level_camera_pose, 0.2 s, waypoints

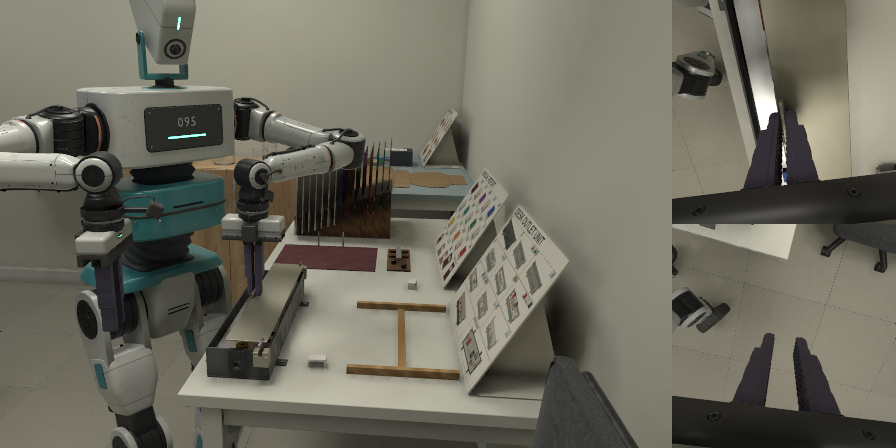R -380 430 941, 0 100 0, 1 0 -100, 23. L -174 483 1226, 0 100 0, 99 0 -11, 6. Base. Camera 579, 0 26 97, 100 -1 0
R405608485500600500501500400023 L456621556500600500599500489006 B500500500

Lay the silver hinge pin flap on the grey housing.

L457622556500600500599500489000
